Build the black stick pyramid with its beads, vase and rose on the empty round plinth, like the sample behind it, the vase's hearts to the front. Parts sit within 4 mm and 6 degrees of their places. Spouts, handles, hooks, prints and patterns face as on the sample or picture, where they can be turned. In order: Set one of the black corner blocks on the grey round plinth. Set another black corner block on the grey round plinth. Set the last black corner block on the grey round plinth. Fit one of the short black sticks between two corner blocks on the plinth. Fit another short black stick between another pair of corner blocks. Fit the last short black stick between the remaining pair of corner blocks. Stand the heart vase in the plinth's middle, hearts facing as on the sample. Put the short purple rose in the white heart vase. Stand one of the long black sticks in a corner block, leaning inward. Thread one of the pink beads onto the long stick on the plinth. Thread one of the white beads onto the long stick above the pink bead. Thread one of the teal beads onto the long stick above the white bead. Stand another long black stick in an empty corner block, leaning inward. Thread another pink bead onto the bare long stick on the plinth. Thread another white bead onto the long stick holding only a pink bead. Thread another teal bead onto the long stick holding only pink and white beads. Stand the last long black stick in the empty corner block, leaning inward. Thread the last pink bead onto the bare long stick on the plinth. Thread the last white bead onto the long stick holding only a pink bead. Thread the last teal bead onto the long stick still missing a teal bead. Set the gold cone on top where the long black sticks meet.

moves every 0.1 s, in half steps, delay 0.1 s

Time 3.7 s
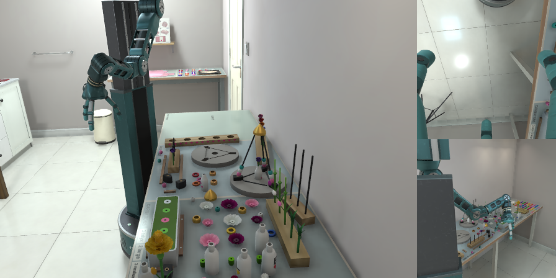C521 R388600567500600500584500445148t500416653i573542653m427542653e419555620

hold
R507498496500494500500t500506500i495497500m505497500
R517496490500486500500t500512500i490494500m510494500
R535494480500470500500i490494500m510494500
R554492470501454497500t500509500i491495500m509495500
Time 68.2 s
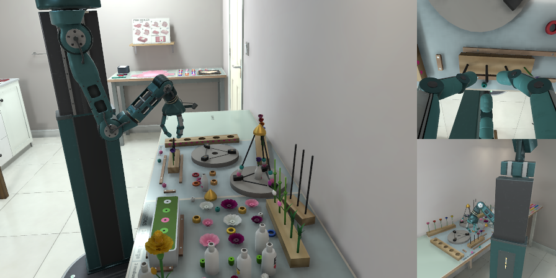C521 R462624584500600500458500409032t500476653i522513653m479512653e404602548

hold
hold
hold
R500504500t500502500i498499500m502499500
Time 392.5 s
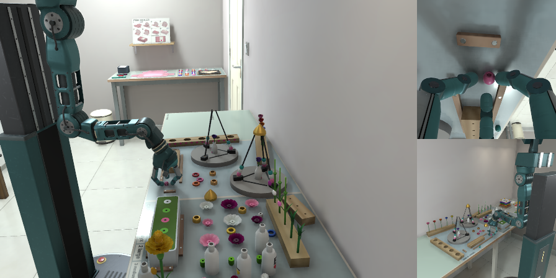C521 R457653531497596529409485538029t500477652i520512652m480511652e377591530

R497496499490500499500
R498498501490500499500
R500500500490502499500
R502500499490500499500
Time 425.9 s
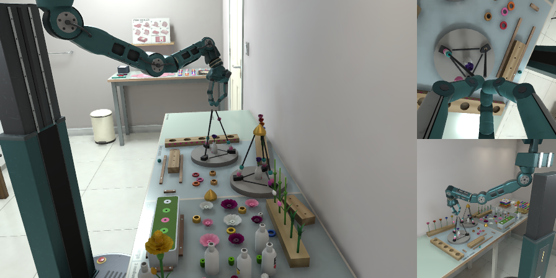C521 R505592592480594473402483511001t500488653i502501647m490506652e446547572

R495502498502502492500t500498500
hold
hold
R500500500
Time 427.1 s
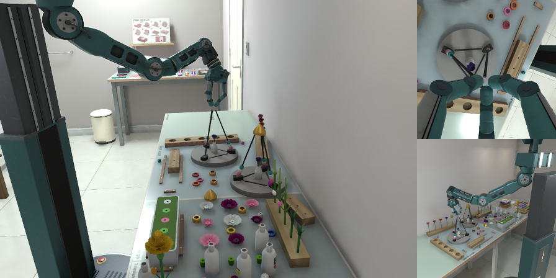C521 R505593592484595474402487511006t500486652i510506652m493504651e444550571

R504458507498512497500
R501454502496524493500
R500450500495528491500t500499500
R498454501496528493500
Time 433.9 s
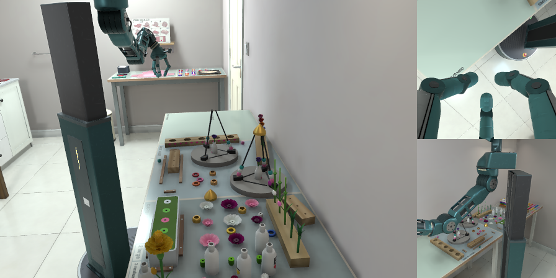C521 R435584728507595470408495462028t500477652i519511652m480511653e409549678

R589526443500530500500
R591524442502530499500
R589522441501530497500
R587522438503530496500
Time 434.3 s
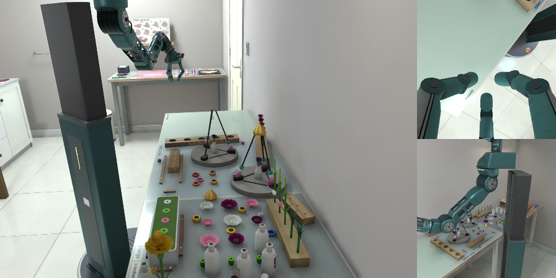C521 R455590716501595470401495484028t500477652i519511652m480511653e421556671

R586522436503528498500
R586522436503528498500
R585520434503528496500
R583520431503528496500
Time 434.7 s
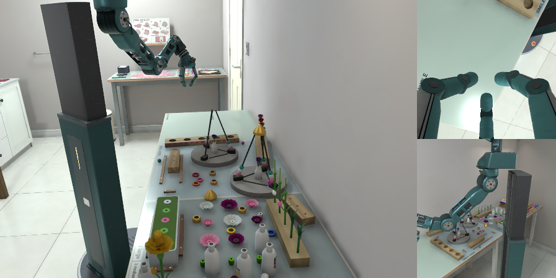C521 R473594702495596473400497506028t500477652i519511652m480511653e431561664

R580520430504528495500
R580518430504528495500
R579518428505528497500
R578518426507528496500
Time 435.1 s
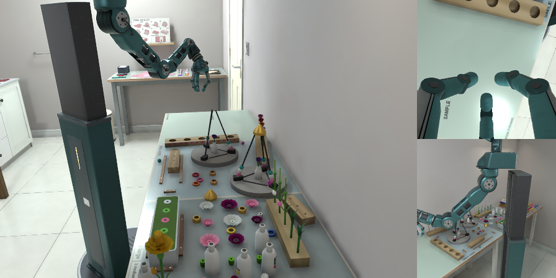C521 R491599687492597477404499527028t500477652i519511652m480511653e441565655

R577518425506528494500
R576516423506528494500
R572514420506528494500
R572514420508528493500
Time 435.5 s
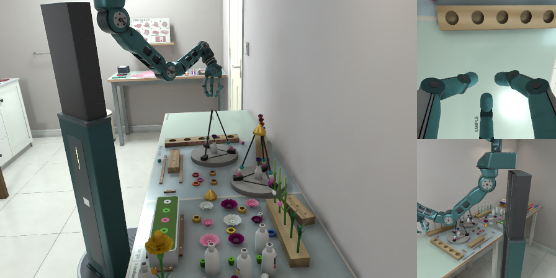C521 R508602670491598484412500547028t500477652i519511652m480511653e450566646

R571514419508528493500
R569512418507526492500
R568512416509526491500
R565512415509526491500
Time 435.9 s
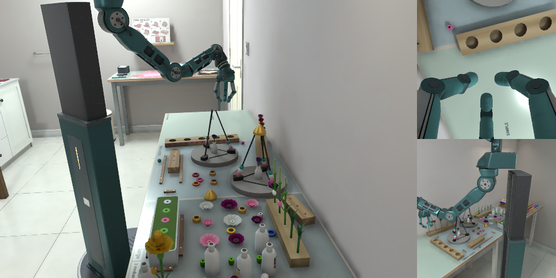C521 R523606652494599491423501564028t500477652i519511652m480511653e458565637

R563510416509526491500
R559508421507524492500
R544508439506518494500
R527504462504512495500
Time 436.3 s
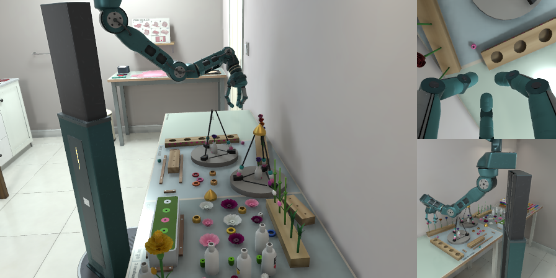C521 R537608634498600498437500578028t500477652i519511652m480511653e465563627

R511502482
hold
R498500501
hold
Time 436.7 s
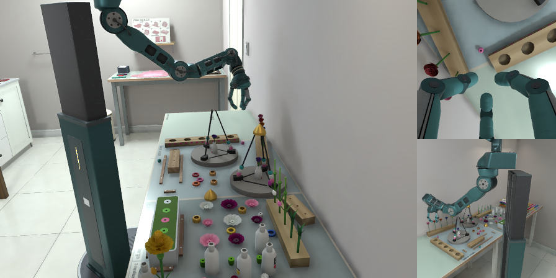C521 R539608631500600500440500580028t500477652i519511652m480511653e467562625

hold
R500510500e500510500
R500526500e500526500
R500542500e500540500
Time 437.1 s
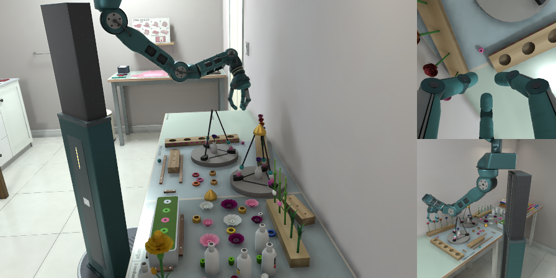C521 R539610631500600500440500580028t500477652i519511652m480511653e467562625

R500550500e499546498
R500552500e497546499
R500546500e500544500
R500542500e500542500
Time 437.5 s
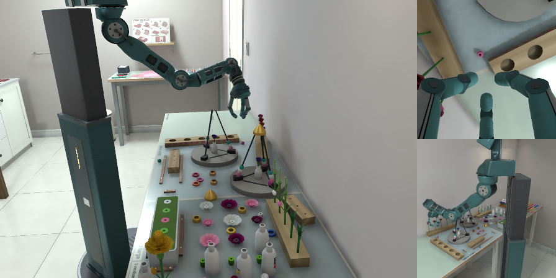C521 R539621631500600500440500580028t500477652i519511652m480511653e467572625

R500534500e500540500
R498520501e500532500
hold
hold
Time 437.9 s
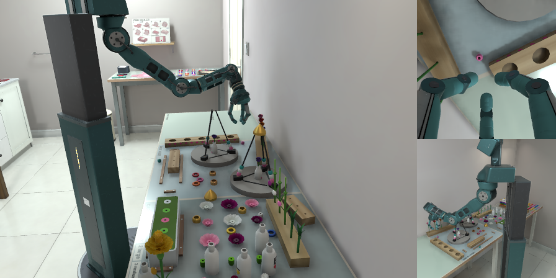C521 R539627631500600500440500580028t500477652i519511652m480511653e467580625

hold
R500502500
hold
R502508499
R503520496
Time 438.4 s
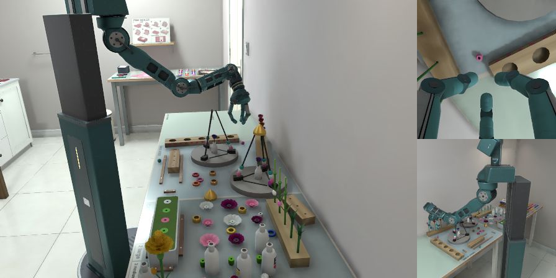C521 R539627631500600500440500580028t500477652i519511652m480511653e467580625

R502538492
R505556488
R506568485
R506570485
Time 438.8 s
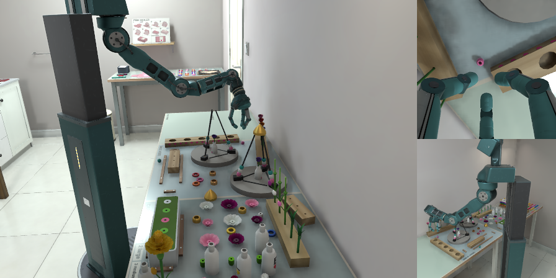C521 R540635630500600500440500580028t500477652i519511652m480511653e467581624

R503566489
R503558496
R502546499
R500532500
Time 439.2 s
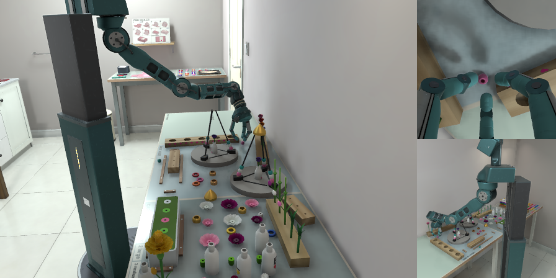C521 R541649627499600500440500580028t500477652i519511652m480511653e468580623

R500518500
hold
hold
R500500500
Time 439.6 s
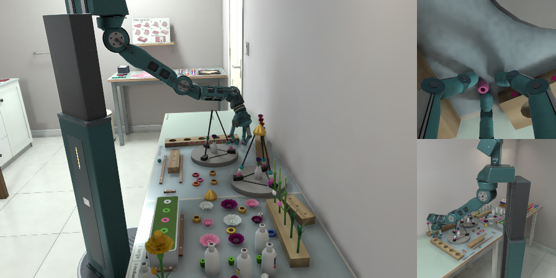C521 R541654627500600500440500580028t500478652i519511652m481511652e470578623

R502498499
hold
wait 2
Rt500507500i490494500m506497500
hold
